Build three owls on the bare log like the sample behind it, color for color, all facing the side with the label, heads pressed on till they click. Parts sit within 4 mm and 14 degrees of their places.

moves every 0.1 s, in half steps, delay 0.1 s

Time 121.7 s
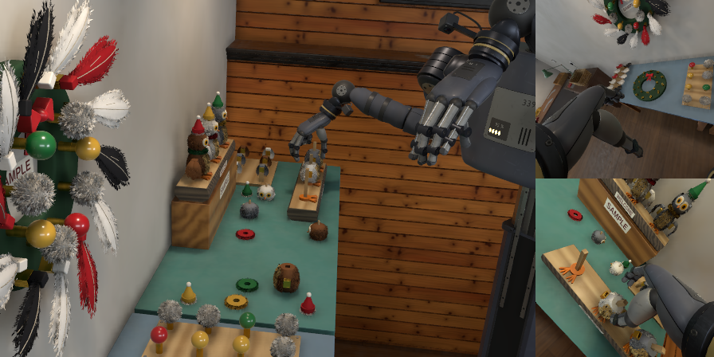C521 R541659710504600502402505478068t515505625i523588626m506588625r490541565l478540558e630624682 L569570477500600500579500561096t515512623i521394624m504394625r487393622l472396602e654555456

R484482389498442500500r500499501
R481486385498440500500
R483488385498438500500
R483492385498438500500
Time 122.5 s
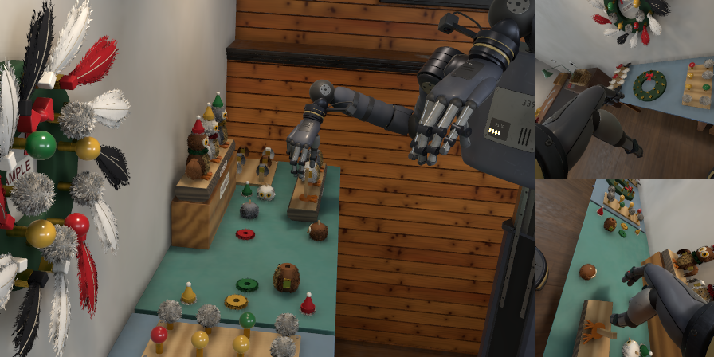C521 R534653662501600504454504411068t515505625i523588626m506588625r490540566l479539560e617624686 L569570476500600500579500561096t515512623i521394624m504394625r487393622l472396602e654555456

R483500385498440500500
R483502385498440498500
R483504385498440498500
R481506385498440500500
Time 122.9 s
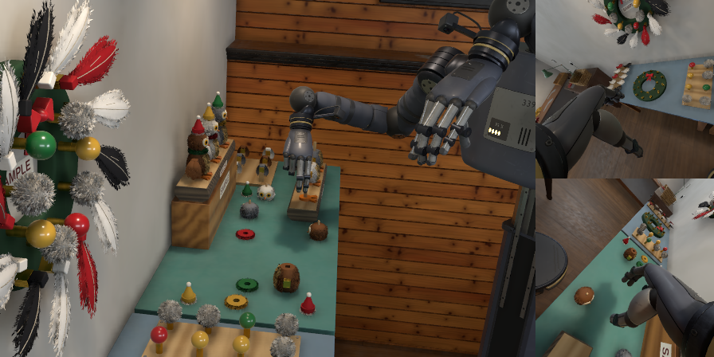C521 R531653637500600503499503400068t515505625i523588626m506588625r490540566l479539560e598622687 L569570476500600500579500561096t515512623i521394624m504394625r487393622l472396602e654555456

R481508385496440501500
R483510391496444499500
R484512397498446500500e396494439
R484514399498448500500e408514418
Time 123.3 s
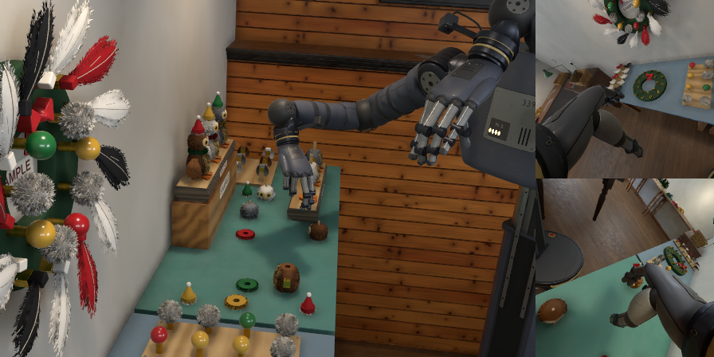C521 R527655613500600502543502410068t515505625i523588626m506588625r490540566l479539560e573616681 L569570476500600500579500561096t515512623i521394624m504394625r487393622l472396602e654555456

R482518400498448500500e421528399
R483524395498446498500
R484530391498444498500e436524374
R486540397498448500500e444508383
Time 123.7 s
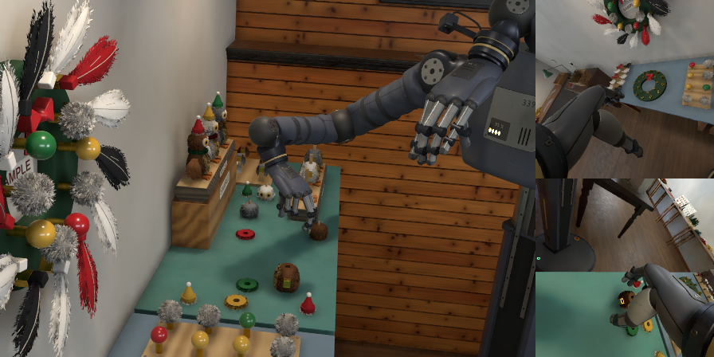C521 R524659591500600501575501434068t515505625i523588626m506588625r490540566l479539560e555621660 L569570477500600500579500561096t515512623i521394624m504394625r487393622l472396602e654555456

R486550411498454500500
R491550443498470500500
R497542472498486502500
R500524492500494502500
